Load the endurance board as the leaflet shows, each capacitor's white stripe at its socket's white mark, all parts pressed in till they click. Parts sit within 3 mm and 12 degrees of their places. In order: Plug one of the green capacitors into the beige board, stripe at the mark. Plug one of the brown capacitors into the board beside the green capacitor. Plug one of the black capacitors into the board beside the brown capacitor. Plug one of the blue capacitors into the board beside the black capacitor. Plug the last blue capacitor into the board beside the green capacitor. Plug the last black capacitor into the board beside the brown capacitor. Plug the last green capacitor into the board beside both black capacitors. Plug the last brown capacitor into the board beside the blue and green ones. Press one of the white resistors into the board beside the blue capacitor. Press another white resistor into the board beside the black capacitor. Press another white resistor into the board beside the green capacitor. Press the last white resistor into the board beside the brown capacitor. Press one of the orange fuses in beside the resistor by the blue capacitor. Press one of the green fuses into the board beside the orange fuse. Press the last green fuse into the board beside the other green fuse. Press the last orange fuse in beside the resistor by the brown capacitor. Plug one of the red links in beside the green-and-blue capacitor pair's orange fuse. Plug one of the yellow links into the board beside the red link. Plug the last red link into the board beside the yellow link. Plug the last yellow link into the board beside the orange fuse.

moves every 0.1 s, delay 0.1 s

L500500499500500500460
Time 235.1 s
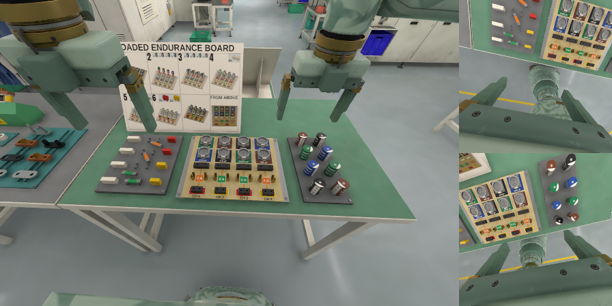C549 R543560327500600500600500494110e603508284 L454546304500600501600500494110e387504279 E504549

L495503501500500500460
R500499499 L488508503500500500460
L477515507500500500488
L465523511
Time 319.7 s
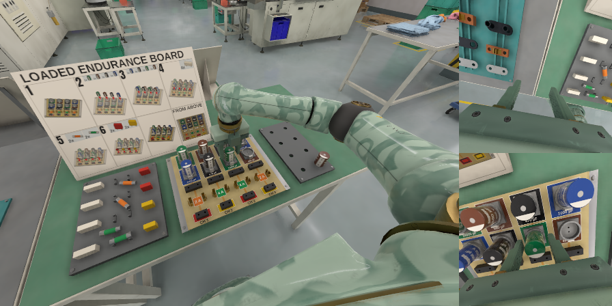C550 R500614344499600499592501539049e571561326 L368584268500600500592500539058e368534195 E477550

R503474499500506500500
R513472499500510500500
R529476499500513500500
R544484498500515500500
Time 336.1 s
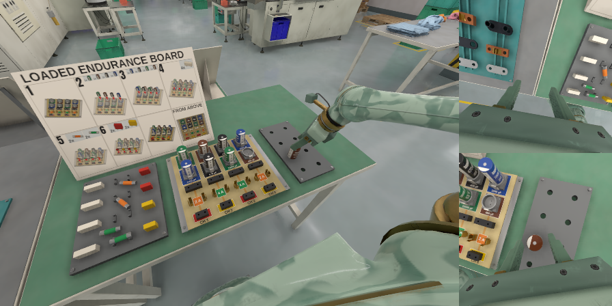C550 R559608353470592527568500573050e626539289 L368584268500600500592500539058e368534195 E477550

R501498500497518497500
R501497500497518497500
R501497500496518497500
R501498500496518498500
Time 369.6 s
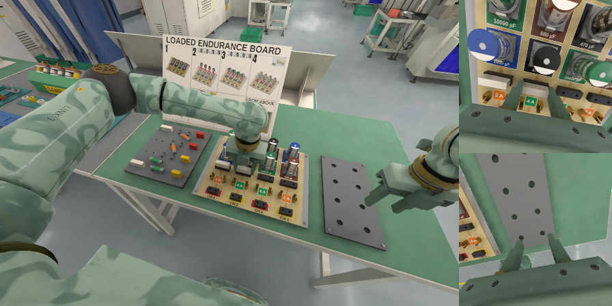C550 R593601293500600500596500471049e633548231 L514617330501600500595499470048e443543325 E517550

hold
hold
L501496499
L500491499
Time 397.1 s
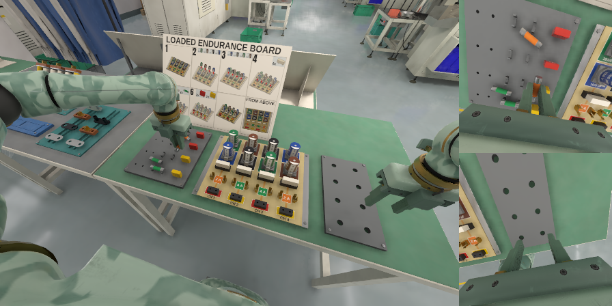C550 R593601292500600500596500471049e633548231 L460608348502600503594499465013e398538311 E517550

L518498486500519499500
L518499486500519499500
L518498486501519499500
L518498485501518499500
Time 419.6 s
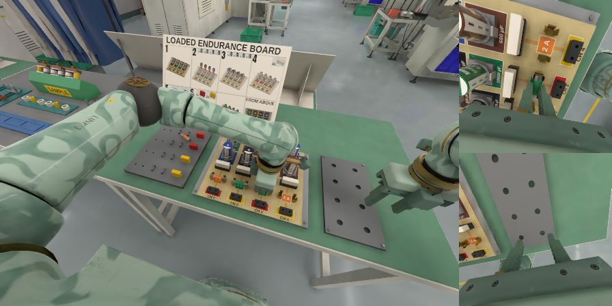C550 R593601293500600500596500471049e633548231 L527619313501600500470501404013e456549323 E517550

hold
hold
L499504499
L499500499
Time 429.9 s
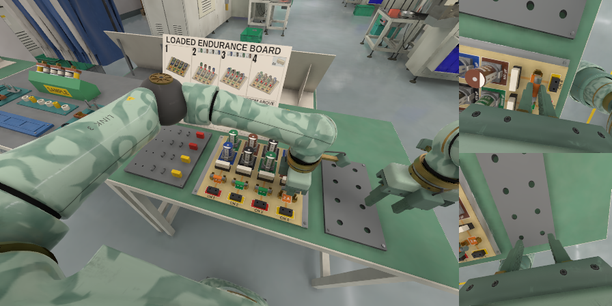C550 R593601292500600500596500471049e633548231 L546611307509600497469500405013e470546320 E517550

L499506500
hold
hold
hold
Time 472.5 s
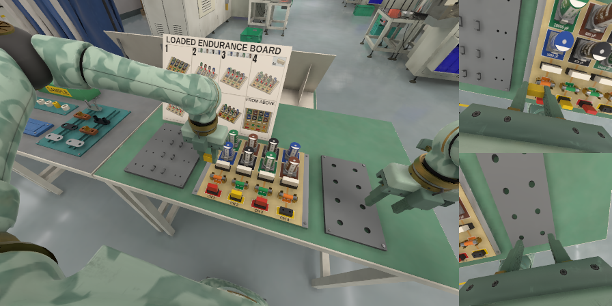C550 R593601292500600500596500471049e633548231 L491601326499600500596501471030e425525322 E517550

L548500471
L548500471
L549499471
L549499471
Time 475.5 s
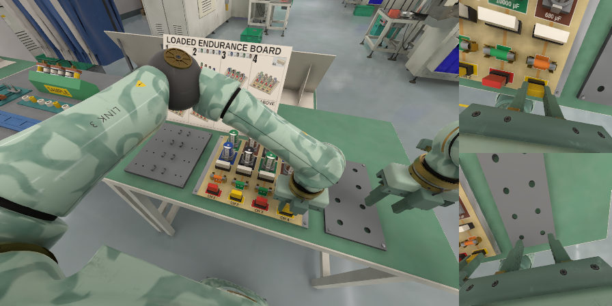C550 R593601293500600500596500471049e634548231 L543616295500600500596500471030e479533317 E517550

hold
hold
L499505499
L500500499
L500498499
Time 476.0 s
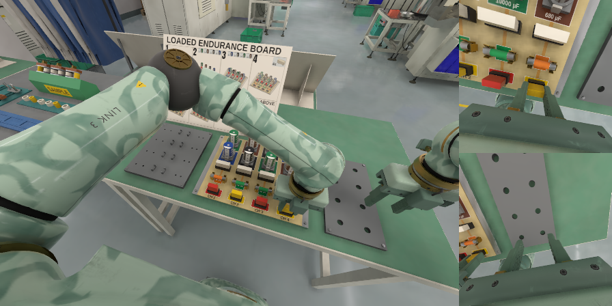C550 R593601292500600500596500471049e633548231 L542616295500600500596500471030e479533316 E517550

L500497499
hold
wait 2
L500497499500500500513
hold
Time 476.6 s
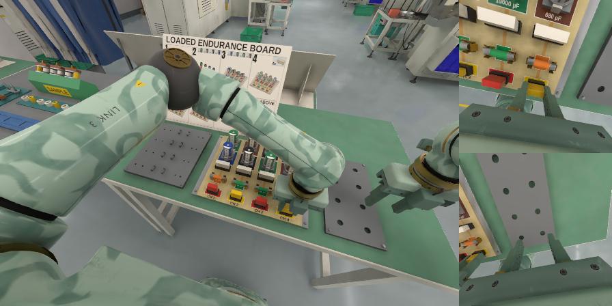C550 R593601292500600500596500471049e633548231 L542616295500600500596500471032e479533316 E517550

hold
hold
L499497500
L499491500
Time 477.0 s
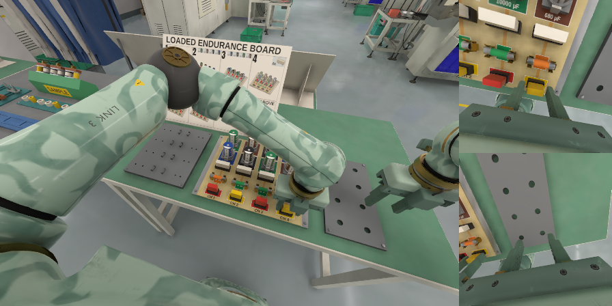C550 R593601292500600500596500471049e633548231 L542615295500600500596500471043e479532316 E517550

L498480500
L496468502
L489460505
L480457509
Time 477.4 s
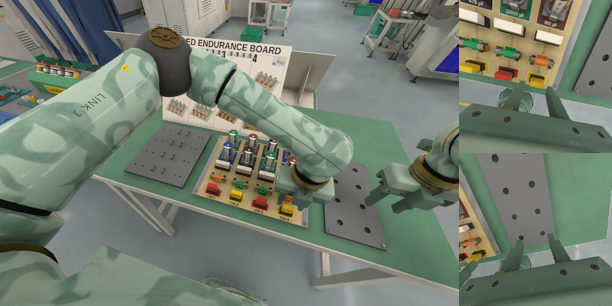C550 R593601292500600500596500471049e633548231 L540603296500600500596500471043e475524317 E517550

L469461514
L460469518
L454480521
L451490523
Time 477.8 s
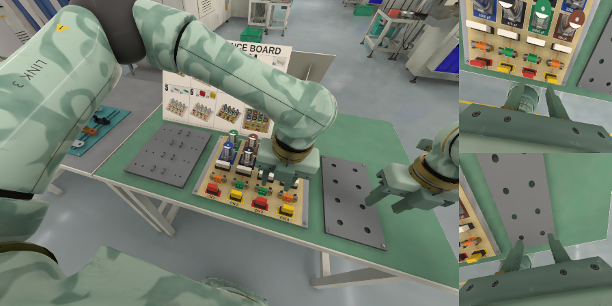C550 R593601292500600500596500471049e633548231 L525590303501600500596499471043e457514320 E517550

L449496523
L448499523
L448500523
L448501524e447509495
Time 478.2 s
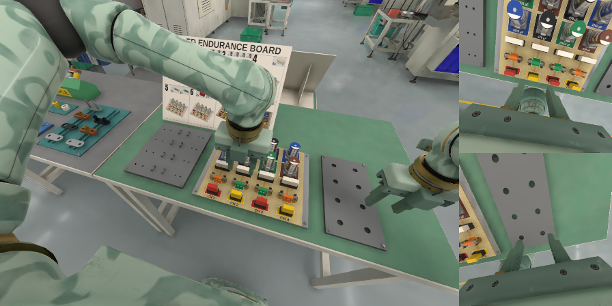C550 R593601292500600500596500471049e633548231 L503589314501600500596499471043e433514321 E517550

L448501524e448513492
L448502524e449513488
L455505520e458511487
L467509514
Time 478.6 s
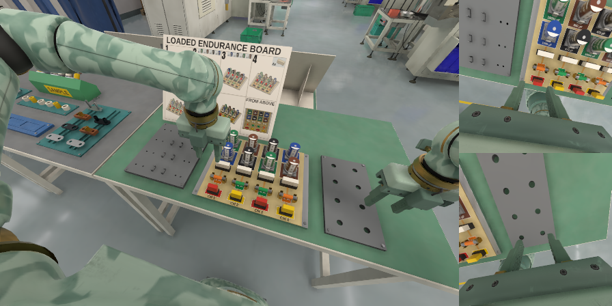C550 R593601293500600500596500471049e634549231 L483590324501600500596499471043e412520317 E517550

L481509508
L492505503
hold
hold
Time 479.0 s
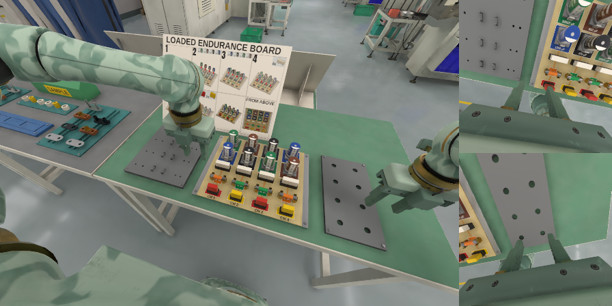C550 R593601292500600500596500471049e633548231 L478592326500600500596500471043e408522315 E517550

hold
hold
hold
hold
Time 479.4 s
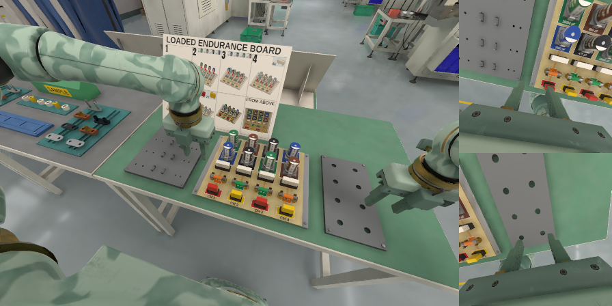C550 R593601292500600500596500471049e633548231 L478592326500600500596500471043e408522315 E517550

hold
hold
hold
hold
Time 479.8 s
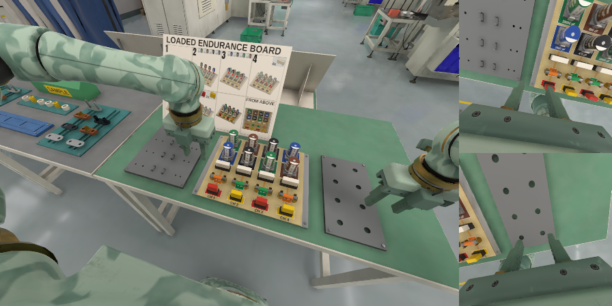C550 R593601292500600500596500471049e633548231 L478592326500600500596500471043e408522315 E517550

done
